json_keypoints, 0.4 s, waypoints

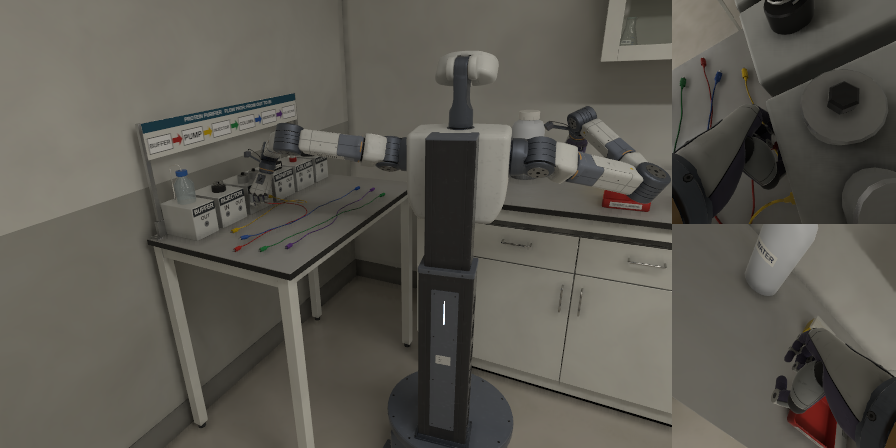R 522 -344 1063, 0 0 -100, 100 0 0, 13, tips 17 27 106, 17 67 108, 6 43 74, -10 40 66, -22 39 60. L 160 812 958, 31 18 -93, 95 -7 31, 0, tips 16 -37 104, 19 -58 107, 7 -45 62, -10 -43 56, -22 -42 51. Base. Camera -1359 -177 1546, 86 37 -37, 37 -93 -6
{"right": {"points": [521.6, -344.1, 1182.9, 505.2, -344.0, 1063.0, 537.9, -344.0, 1062.9], "thumb": [16.9, 27.2, 106.3], "index": [17.3, 66.6, 107.5], "middle": [6.0, 43.2, 74.3], "ring": [-10.0, 40.2, 66.3], "little": [-21.6, 39.0, 59.9]}, "left": {"points": [122.6, 789.9, 1070.2, 169.8, 811.3, 961.5, 150.8, 812.6, 955.4], "thumb": [15.9, -36.9, 104.5], "index": [18.6, -58.0, 107.0], "middle": [6.7, -45.4, 62.3], "ring": [-9.9, -42.9, 55.9], "little": [-21.8, -42.0, 51.1]}, "base": [0.0, 0.0, 0.000]}

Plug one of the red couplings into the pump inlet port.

{"right": {"points": [521.6, -343.8, 1183.1, 505.2, -343.8, 1063.1, 537.9, -343.8, 1063.1], "thumb": [17.0, 27.0, 106.3], "index": [16.8, 66.6, 107.5], "middle": [6.0, 43.3, 74.5], "ring": [-10.1, 40.2, 66.4], "little": [-21.3, 38.8, 60.3]}, "left": {"points": [120.5, 788.4, 1070.8, 168.6, 809.2, 962.4, 149.7, 811.0, 956.2], "thumb": [21.6, -62.2, 86.3], "index": [24.3, -31.7, 87.3], "ring": [-10.0, -43.2, 55.7], "little": [-21.5, -42.0, 51.3]}, "base": [0.0, 0.2, 0.000]}
